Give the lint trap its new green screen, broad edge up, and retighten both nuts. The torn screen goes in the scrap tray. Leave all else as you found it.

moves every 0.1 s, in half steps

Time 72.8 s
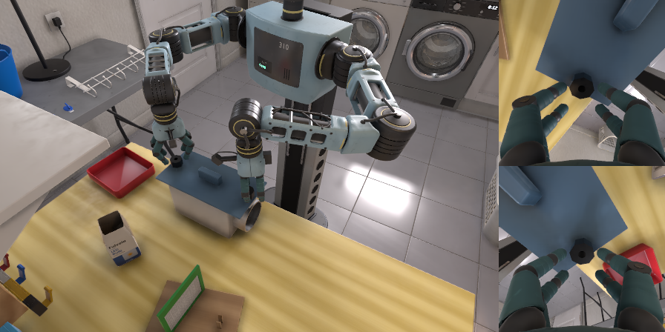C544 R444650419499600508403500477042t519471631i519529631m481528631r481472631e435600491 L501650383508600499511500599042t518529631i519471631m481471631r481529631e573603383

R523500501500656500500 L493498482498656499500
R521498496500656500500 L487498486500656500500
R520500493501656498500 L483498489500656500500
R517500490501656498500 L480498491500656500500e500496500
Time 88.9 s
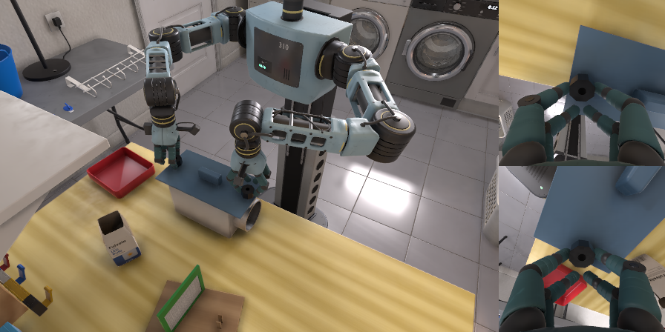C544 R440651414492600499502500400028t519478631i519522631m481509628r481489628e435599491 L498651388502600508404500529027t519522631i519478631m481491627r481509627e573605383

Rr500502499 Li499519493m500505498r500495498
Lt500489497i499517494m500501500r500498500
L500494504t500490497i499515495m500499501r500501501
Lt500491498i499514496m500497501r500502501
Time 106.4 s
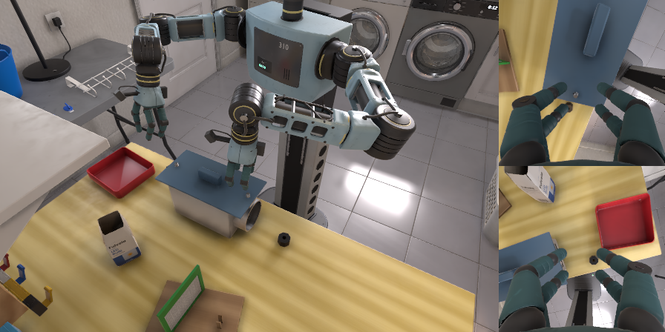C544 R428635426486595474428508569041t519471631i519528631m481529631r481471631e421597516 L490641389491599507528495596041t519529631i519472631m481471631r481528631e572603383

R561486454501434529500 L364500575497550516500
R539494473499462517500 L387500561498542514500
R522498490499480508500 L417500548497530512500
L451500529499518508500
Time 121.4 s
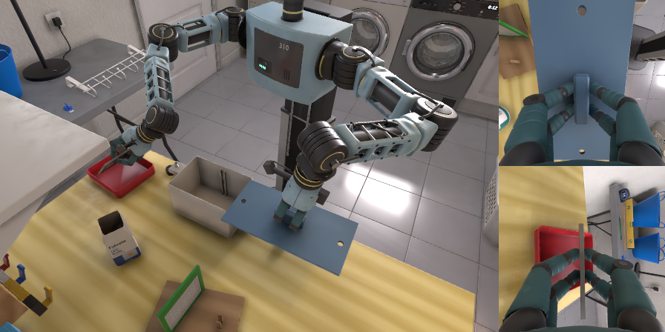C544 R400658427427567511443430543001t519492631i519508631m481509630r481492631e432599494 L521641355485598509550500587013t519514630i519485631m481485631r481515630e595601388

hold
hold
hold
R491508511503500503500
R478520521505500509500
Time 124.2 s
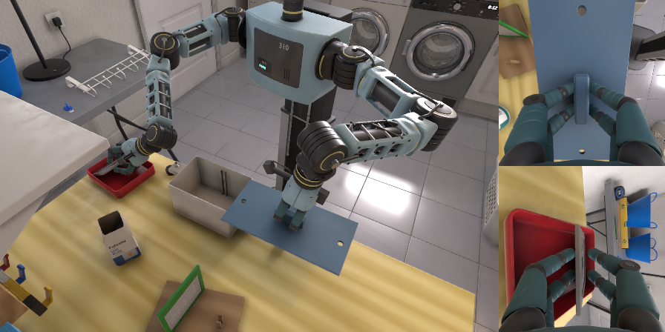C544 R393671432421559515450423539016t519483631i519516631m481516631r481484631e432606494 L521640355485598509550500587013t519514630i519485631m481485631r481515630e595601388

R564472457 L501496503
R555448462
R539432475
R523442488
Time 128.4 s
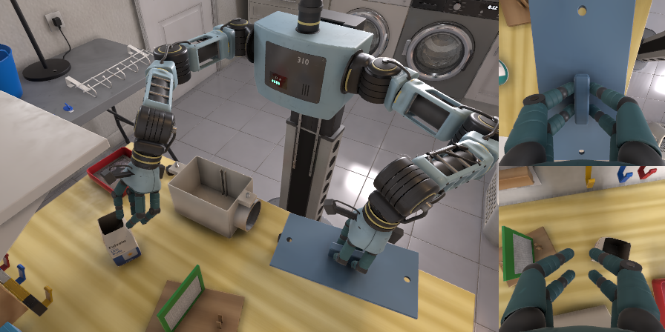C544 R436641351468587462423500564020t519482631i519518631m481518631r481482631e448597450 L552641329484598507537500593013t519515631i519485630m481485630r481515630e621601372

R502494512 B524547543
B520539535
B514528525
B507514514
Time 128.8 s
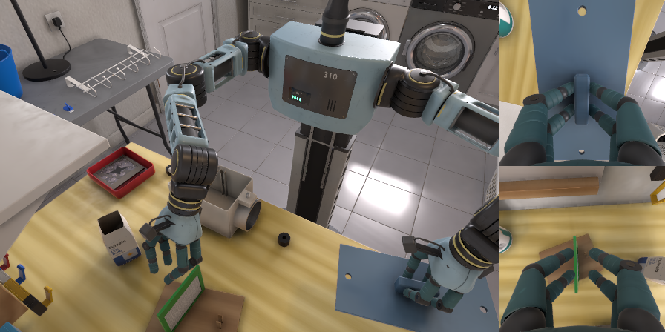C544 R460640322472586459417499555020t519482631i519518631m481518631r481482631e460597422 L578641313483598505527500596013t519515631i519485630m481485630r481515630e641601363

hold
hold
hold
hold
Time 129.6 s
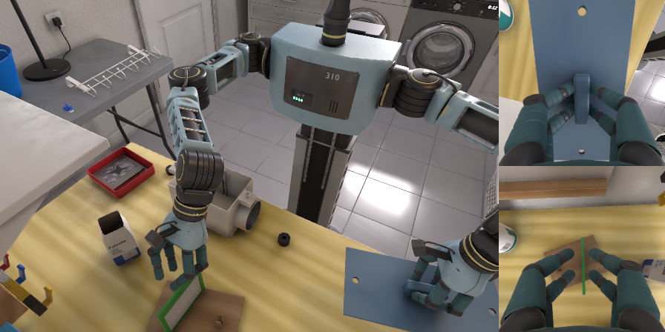C544 R461641321472586458416499555020t519482631i519518631m481518631r481482631e462597420 L579641312483598505526500597013t519515631i519485630m481485630r481515630e642601363

hold
hold
hold
hold
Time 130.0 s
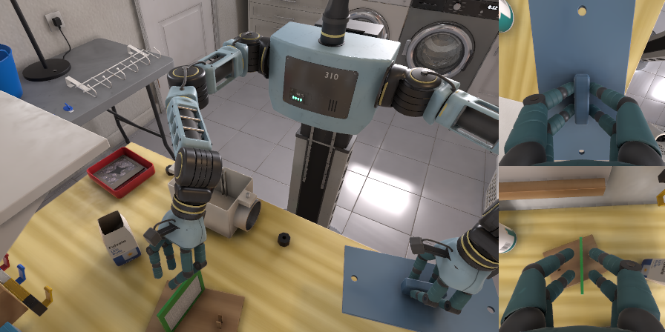C544 R461640322472586458416500555020t519482631i519518631m481518631r481482631e462597420 L579640313483598504526500597013t519515631i519485630m481485630r481515630e642601363

hold
R498504506
R499536502
R500568500
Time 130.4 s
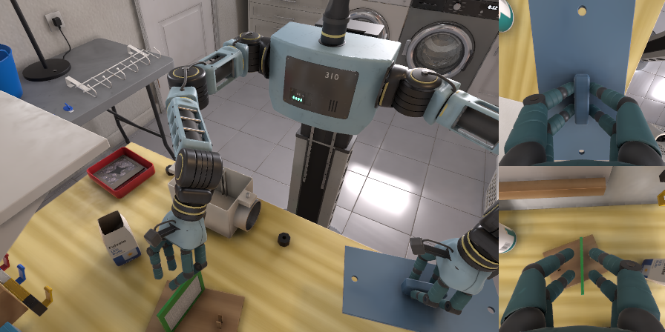C544 R461642322472586458416500555020t519482631i519518631m481518631r481482631e462598420 L579640313483598504526500597013t519515631i519485630m481485630r481515630e642601363

R501566498
R500542500
R498518504
hold
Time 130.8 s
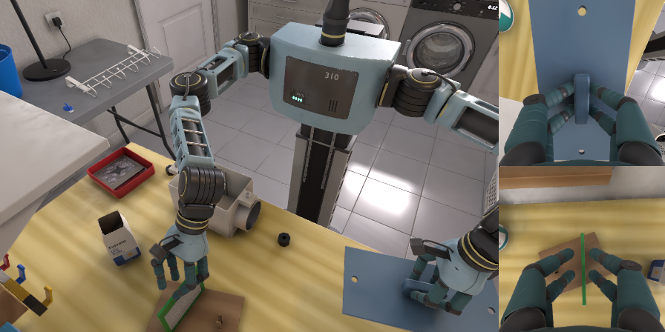C544 R461650321472586458416500555020t519482631i519518631m481518631r481482631e463601420 L579641313483598505526500597013t519515631i519485630m481485630r481515630e642601363

hold
hold
hold
R498514504501498498500
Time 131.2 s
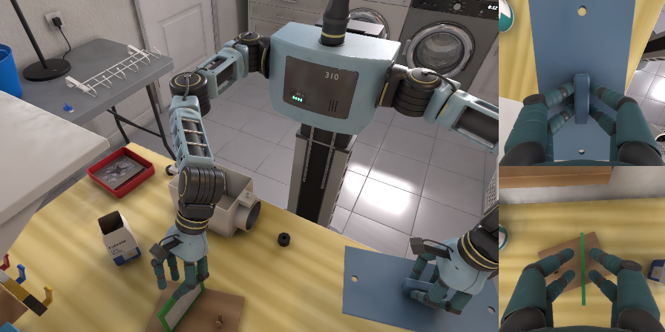C544 R461650321472586458416500555020t519482631i519518631m481518631r481482631e462601420 L579640313483598504526500597013t519515631i519485630m481485630r481515630e642601363

R496528505
R496544505
R496550505
R498544504498498499500
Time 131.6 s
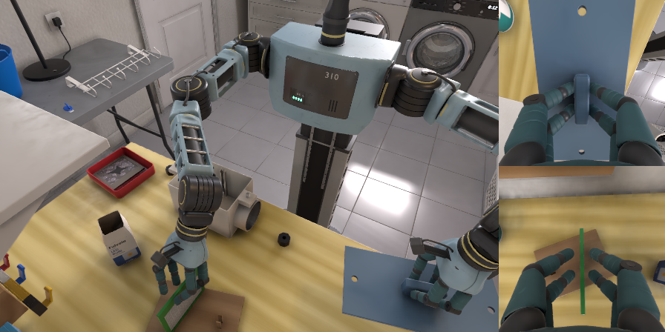C544 R461657321473587458416500554020t519482631i519518631m481518631r481482631e463604420 L579640313483598504526500597013t519515631i519485630m481485630r481515630e642601363

R498536504
R500522506
hold
R500504506500500500500
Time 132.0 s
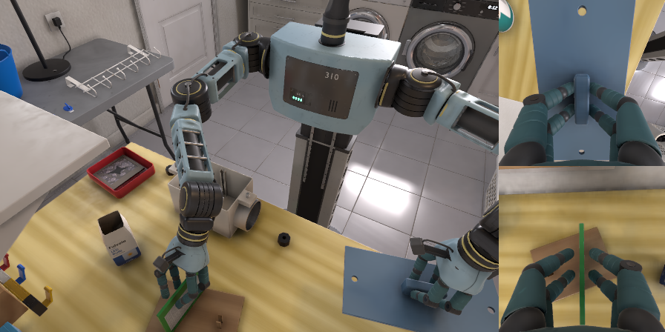C544 R461661321474587458415501553020t519482631i519518631m481518631r481482631e462606420 L579640313483598504526500597013t519515631i519485630m481485630r481515630e642601363

hold
hold
hold
Rt500505500i500494500m500496500r500506500
hold
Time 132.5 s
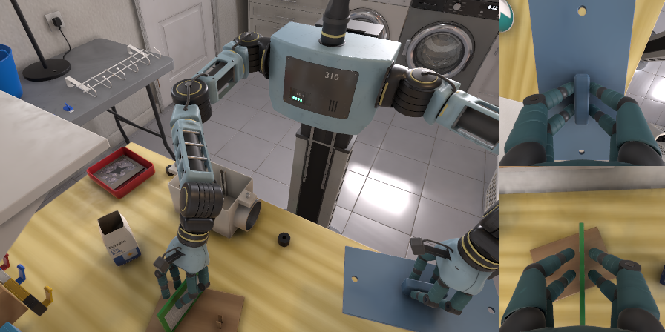C544 R461661321474587458415500553015t519484631i519516631m481516631r481484631e462606420 L579640313483598504526500597013t519515631i519485630m481485630r481515630e642601363

Rt500505500i500494500m500496500r500506500
Rt500505500i500494500m500496500r500506500
Rt500505500i500494500m500496500r500506500
Rt500505500i500494500m500496500r500506500
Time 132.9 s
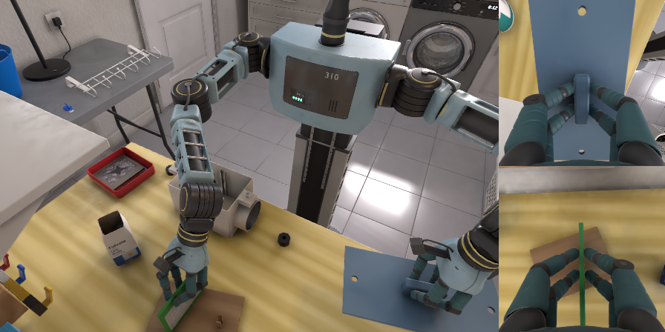C544 R461661321474587458415500553004t519490631i519510632m481511631r481490632e462606420 L579640313483598504526500597013t519515631i519485630m481485630r481515630e642601363

Rt500501500i500499499m500496500r500504499
Rt500501500i500497499m500499500
Rt500506497i500489495m500493497r500509496
Rt500511495i500482492m500486493r500516492
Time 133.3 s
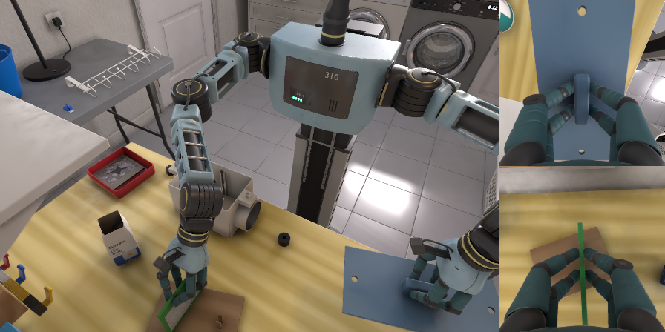C544 R461661321474587458415500553002t519491631i519509632m481510631r481492631e462606420 L579640313483598504526500597013t519515631i519485630m481485630r481515630e642601363

Rt500513493i500479489m500481490r500520489
R500492504r500519490
R498484504t500512494
R498468504m500483492r500518491
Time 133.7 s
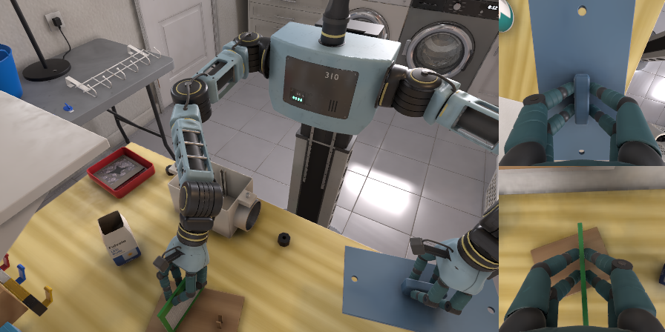C544 R461660321474587458415500553000t519491630i519508631m481509630r481493631e462606420 L579640313483598504526500597013t519515631i519485630m481485630r481515630e642601363

R498452504
R500446504t500508497i500485493m500488495r500512494
R500448504t500509497r500513494
R500464504t500510496i500482491m500485493r500515493
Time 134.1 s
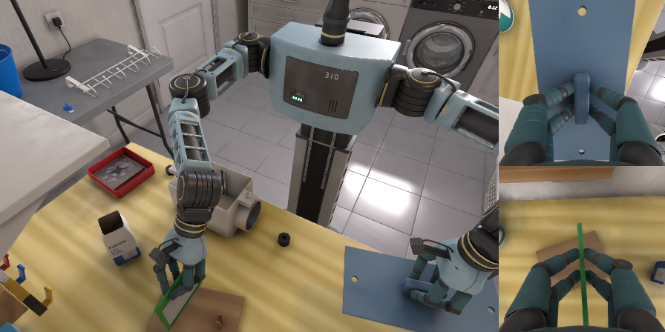C544 R460652321474587458415500553001t519491631i519508631m481510630r481493631e462603420 L579640313483598504526500597013t519515631i519485630m481485630r481515630e642601363

R500478504t500512495i500481490m500483492r500517492
Rt500512494i500480489m500482491r500518490
hold
Rm500483491
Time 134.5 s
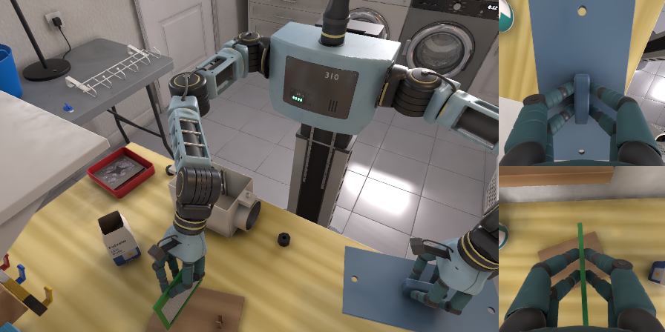C544 R461651321474587458415500553000t519491630i519508631m481509630r481494631e462602420 L579640313483598505526500597013t519515631i519485630m481485630r481515630e642601363

hold
hold
R513492510500498500500
R531484515500496500500
R562470524502492501500
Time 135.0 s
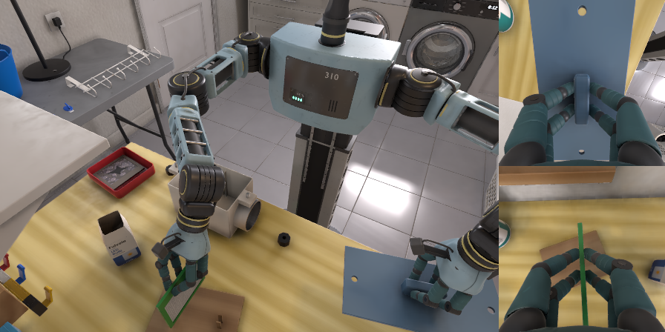C544 R463650322474587458415500552000t519491630i519508631m481509630r481494631e461601421 L579641313483598505526500597013t519515631i519485630m481485630r481515630e642601363

R590456534503488499500
R613446541503486499500
R626440546503484499500
R631438549503484499500
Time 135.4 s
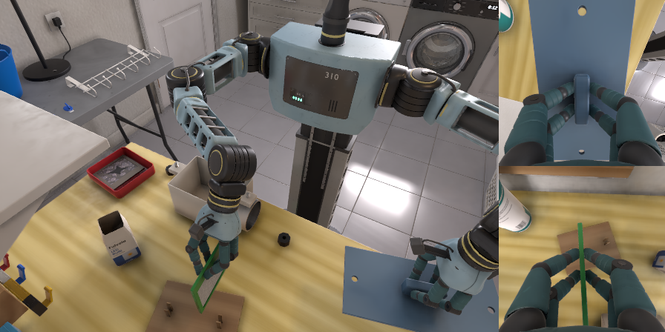C544 R480642327477587456411500546000t519491630i519508631m481509630r481494631e460598421 L579640313483598505526500597013t519515631i519485630m481485630r481515630e642601363

R633438550503484499500
R634438548503482499500
R636438548503482499500
R632440547503482499500
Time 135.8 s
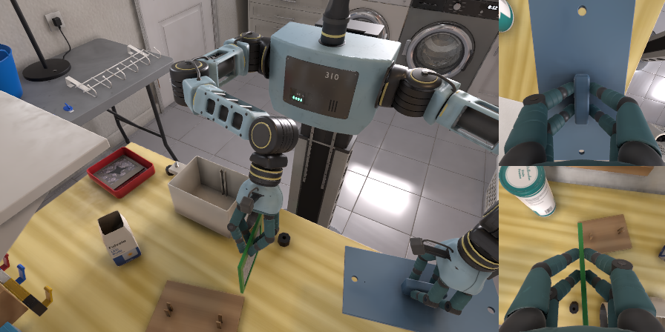C544 R501632334482588456407500538000t519491630i519508631m481509630r481494631e464593420 L579640313483598505526500597013t519515631i519485630m481485630r481515630e642601363

R626444546503484499500
R601452538503488499500
R575466529502490501500
R542478518
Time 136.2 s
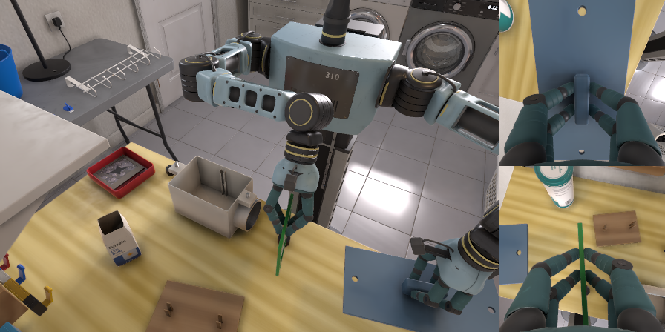C544 R517625339484588455405499531000t519491630i519508631m481509630r481494631e470588417 L579640313483598505526500597013t519515631i519485630m481485630r481515630e642601363

hold
Rr500517491
hold
hold
hold
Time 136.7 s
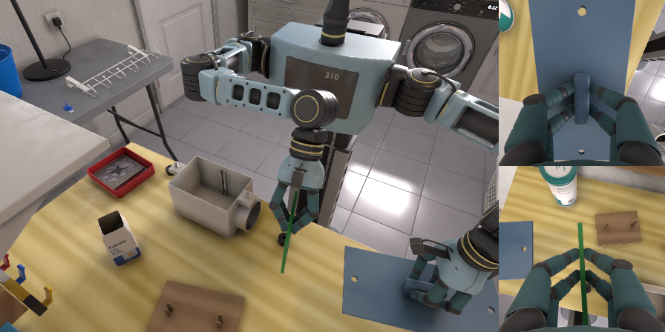C544 R518625340485588455405499530000t519491630i519508631m481509630r481494631e471588416 L579640313483598504526500597013t519515631i519485630m481485630r481515630e642601363

R500498504 B498497497
B493488489
B485476477
B478464466
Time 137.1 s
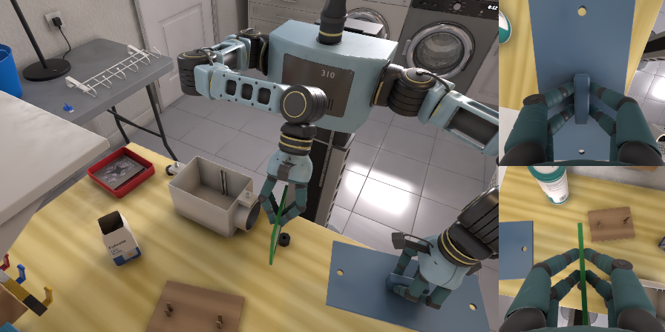C544 R510625347482588457406498535000t519491630i519508631m481509630r481494631e467588424 L570641318483598506530500595013t519515631i519485630m481485630r481515630e636601366

B472455457
B469450452
B468449451
B470452454
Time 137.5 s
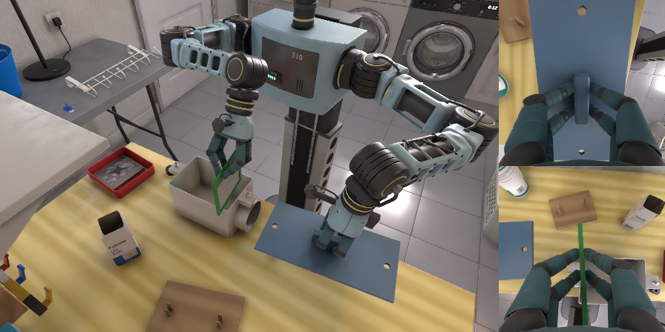C544 R482625380477588459412499547000t519491630i519508631m481509630r481494631e452588459 L537640342485599507543500590013t519515631i519485630m481485630r481515630e612601377

Li500530483 B474458460
B480468469
B487480480
B495492492
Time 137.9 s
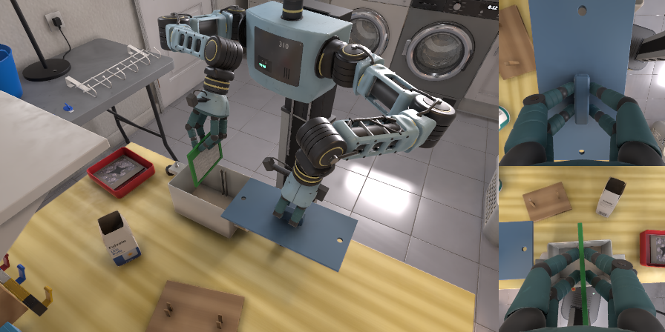C544 R469624399474588460416500554000t519491630i519508631m481509630r481494631e445588483 L520640357485599508550500586013t519515631i519485630m481485630r481515630e595601388

hold
hold
hold
hold
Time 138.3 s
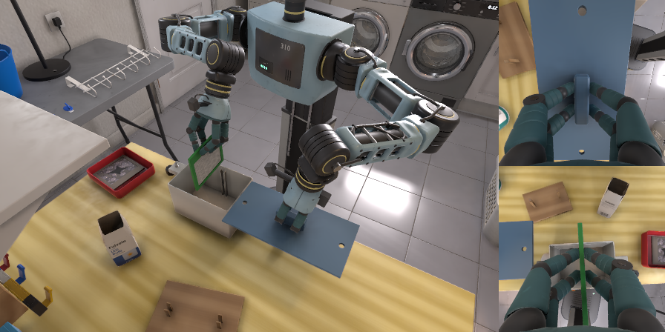C544 R470625396474588461416499554000t519491630i519508631m481509630r481494631e445588483 L522641355485598509550500586013t519515631i519485630m481485630r481515630e595601388

hold
R498496510
hold
hold
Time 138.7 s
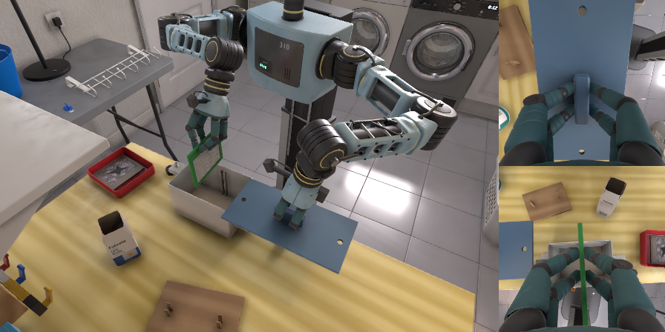C544 R470625398474588461416499554000t519491630i519508631m481509630r481494631e444588484 L521640356485598509550500586013t519515631i519485630m481485630r481515630e595601388

hold
hold
hold
hold
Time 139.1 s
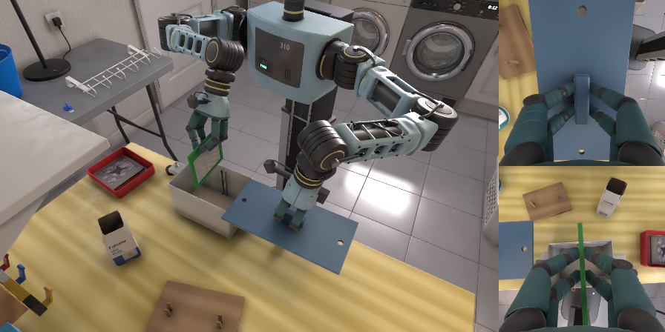C544 R470625398474588461416499554000t519491630i519508631m481509630r481494631e444588484 L521640356485598509550500586013t519515631i519485630m481485630r481515630e595601388

R500496506
hold
hold
hold
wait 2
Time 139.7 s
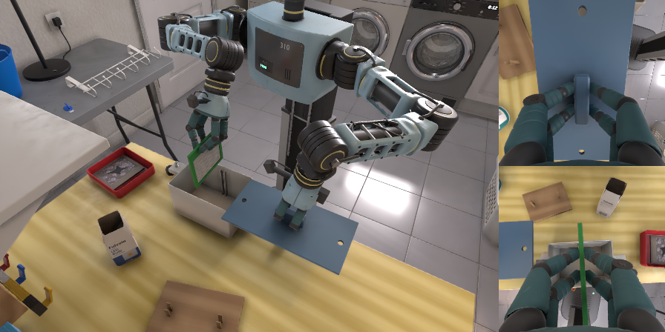C544 R470624398474588461416499554000t519491630i519508631m481509630r481494631e444587484 L521640356485598509550500586013t519515631i519485630m481485630r481515630e595601388

hold
hold
R500514500502498496500
R500528496
R500534496504500495500
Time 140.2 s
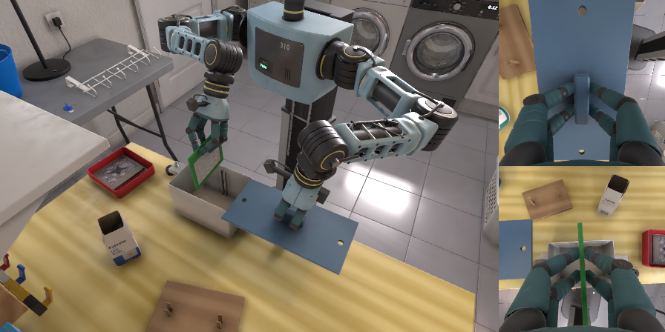C544 R470627397475589461416500554000t519491630i519508631m481509630r481494631e444588484 L521640356485598509550500586013t519515631i519485630m481485630r481515630e595601388

R499530497
R499526502
R500522504
R497518501
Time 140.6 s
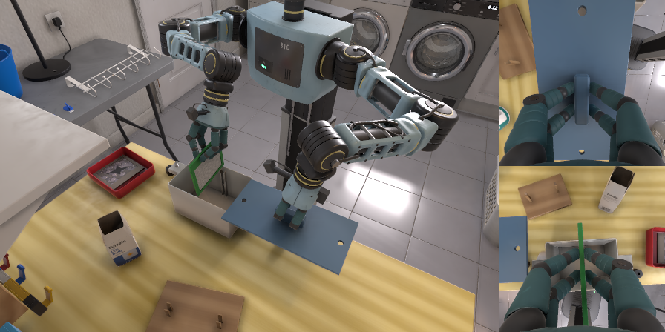C544 R470631397476590463416500554000t519491630i519508631m481509630r481494631e445591483 L521640356485598509550500586013t519515631i519485630m481485630r481515630e595601388

R496514498
R498514499497500501500
R502516505495500502500
R504522510491500505500
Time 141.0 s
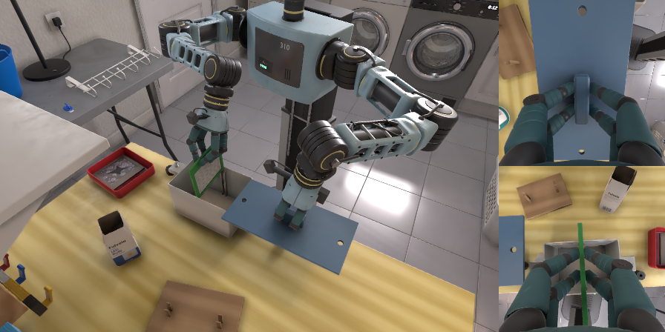C544 R469634396475589462416500554000t519491630i519508631m481509630r481494631e444592483 L521641356485598509550500586013t519515631i519485630m481485630r481515630e595601388

R506528516489500506500
R506538516489500506500m500482491r500516492
R506548516491500505500
R504560510
